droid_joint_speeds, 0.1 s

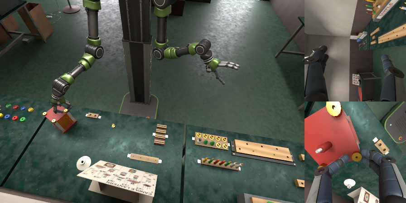R joints 19 11 78 -19 -53 -150, 558 -418 187, 0 -1 -100, -74 68 0, 29, tips 0 -23 145, 12 22 146, -12 22 147. L joints 60 -5 132 -1 -85 0, 340 664 512, 49 86 -14, -8 -12 -99, 126, tips 0 75 145, 12 -74 147, -12 -74 147. Torso joints 832. Base. Camera 1081 280 1176, -58 -6 -81, -14 99 3

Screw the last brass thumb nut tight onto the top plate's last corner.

[0.00, 0.00, -0.01, 0.00, 0.01, 0.00, 0.81, 0.000, 0.022, -0.001, 0.000, -0.026, 0.000, 0.000, -0.032, 0.001, 0.00, 0.00, 0.00, 0.00, 0.00, 0.00, 0.00, 0.000, 0.000, 0.000, 0.000, 0.000, 0.000, 0.000, 0.000, 0.000, 0.000, 0.000, 0.000, 0.00]
